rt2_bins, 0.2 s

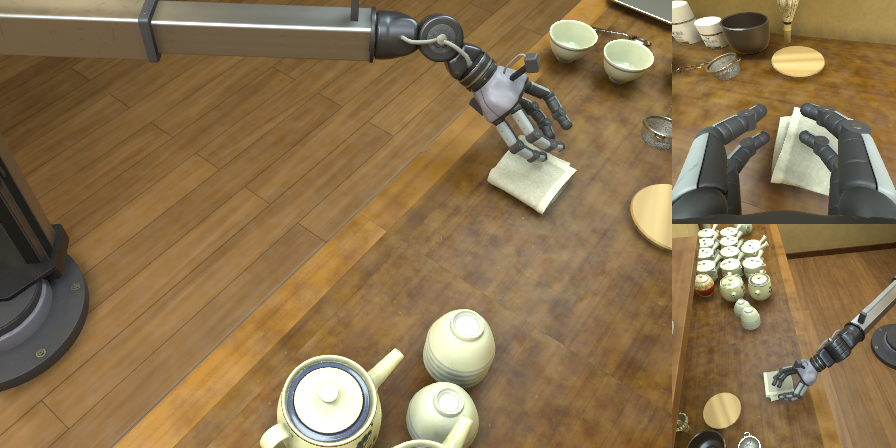R 306 1274 55, 43 74 -52, 87 -50 1, 36, tips 18 -26 147, 18 26 147, -18 26 147, -18 -26 147. Camera 1017 854 791, -61 6 -79, 9 100 1

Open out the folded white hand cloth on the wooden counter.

0 128 128 118 128 128 128 182 128 128 128 128 128 128 128 128 128 128 128 128
